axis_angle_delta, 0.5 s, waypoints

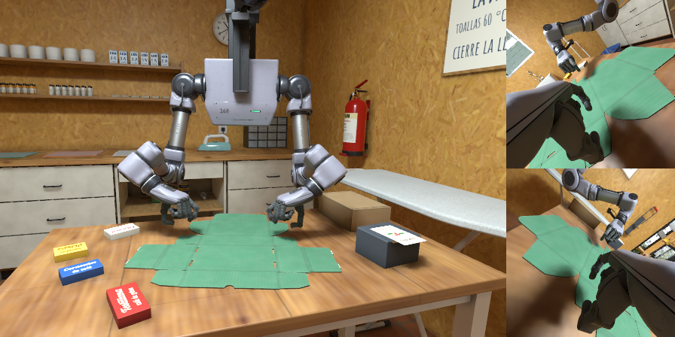R 411 -165 42, 8 18 -98, -2 98 18, 24, tips 16 19 108, 23 73 110, 5 43 74, -11 40 66, -27 38 60. L 410 148 41, 7 -18 -98, 2 98 -18, 24, tips 16 -20 109, 23 -73 110, 5 -44 75, -11 -40 66, -27 -37 59. Base. Camera 1314 59 380, -98 -1 -17, -1 100 2

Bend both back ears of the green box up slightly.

right position: 2.9 9.6 -1.6; rotation: 0.96 -0.27 0.09 13.5; gripper: 2.4; thumb: 0.0 0.0 0.0; index: 0.0 0.0 0.1; middle: 0.0 0.0 0.0; ring: 0.0 0.1 0.0; little: 0.0 0.0 -0.1
left position: 3.1 -7.8 -1.6; rotation: -0.97 -0.22 -0.09 13.4; gripper: 2.3; thumb: 0.0 0.0 0.0; index: 0.1 0.0 0.0; middle: 0.0 0.0 0.0; ring: 0.0 0.0 0.0; little: 0.0 0.0 0.0
base: 0.0 0.0 0.0
